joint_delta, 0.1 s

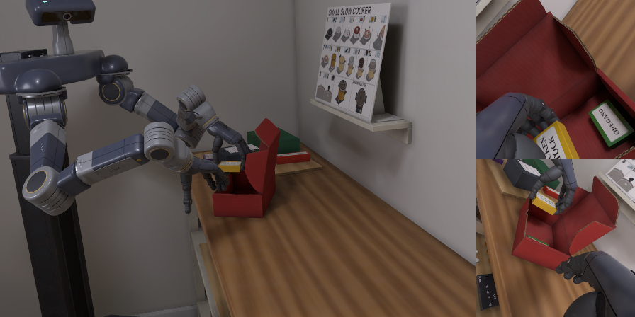R joints 55 64 -56 72 95 -88 -61, 536 -267 985, 6 17 -98, 34 93 18, 96, tips 15 -12 123, 21 105 124, 4 106 125, -13 107 122, -28 104 102. L joints 8 57 -54 92 20 -100 51, 539 12 983, 0 1 -100, -100 0 0, 64, tips 16 -5 125, 21 -85 126, 4 -84 125, -13 -83 122, -28 -90 109. Torso joints 580. Base. Camera 933 -1383 1421, -25 93 -28, 97 24 -6

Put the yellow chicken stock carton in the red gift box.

R500500500501500500501500t500501500i500500500m500500500r500500500l500500500 L456524510412497548500485t499488500i500506500m500504500r500502500l500500500 B500500500
